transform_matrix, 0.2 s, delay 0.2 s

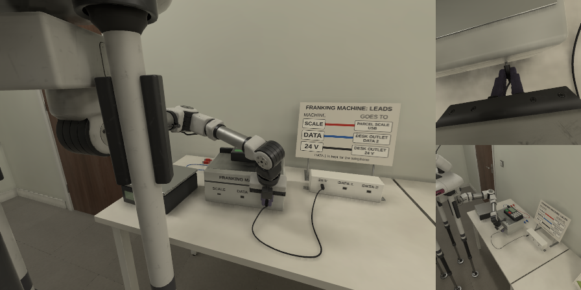R 421 -438 51, 38 -9 -92, -26 -97 -1, 11. Base. Camera -203 -284 455, 96 2 -30, 1 -100 -2
matrix: 0.888 -0.256 0.382 0.421 -0.238 -0.967 -0.093 -0.438 0.393 -0.008 -0.920 0.051; gripper: 0.011
base: 0.000 0.000 0.000

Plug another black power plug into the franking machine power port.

matrix: 0.878 -0.245 0.410 0.431 -0.222 -0.970 -0.104 -0.441 0.423 0.000 -0.906 0.051; gripper: 0.000
